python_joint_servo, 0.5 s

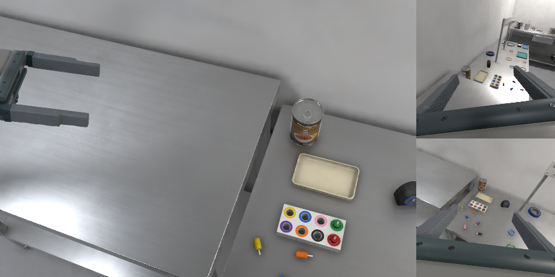R joints 82 37 -26 102 -86 88 -2, 634 -146 401, 43 76 -48, 89 -45 7, 128. L joints 99 103 -55 120 -66 56 14, 467 483 404, 87 -40 -30, -34 -91 23, 128. Torso joints 542. Camera 523 -50 987, 14 51 -85, 91 -41 -9
right.servo_j([1.429, 0.646, -0.454, 1.784, -1.508, 1.534, -0.042])
right.gripper.move(0.128)
left.servo_j([1.729, 1.804, -0.955, 2.094, -1.151, 0.975, 0.242])
left.gripper.move(0.128)
torso.move(0.542)

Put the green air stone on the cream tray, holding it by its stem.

right.servo_j([1.416, 0.651, -0.454, 1.793, -1.511, 1.526, -0.045])
left.servo_j([1.719, 1.817, -0.967, 2.105, -1.147, 0.953, 0.231])
torso.move(0.575)
